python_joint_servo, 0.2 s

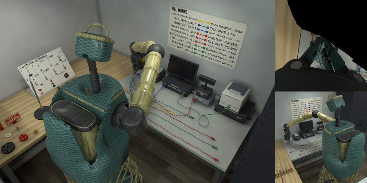R joints 107 -15 49 59 -52 -62 65, 827 291 106, 7 -1 -100, -10 -100 0, 15. Torso joints 680. Base. Camera -584 -715 1314, 62 44 -65, 56 -83 -3
arm.servo_j([1.866, -0.255, 0.852, 1.034, -0.914, -1.080, 1.131])
arm.gripper.move(0.015)
torso.move(0.680)
base.move(0.000, 0.000, 0.000)

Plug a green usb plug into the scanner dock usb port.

arm.servo_j([1.868, -0.253, 0.851, 1.040, -0.919, -1.070, 1.131])
arm.gripper.move(0.008)
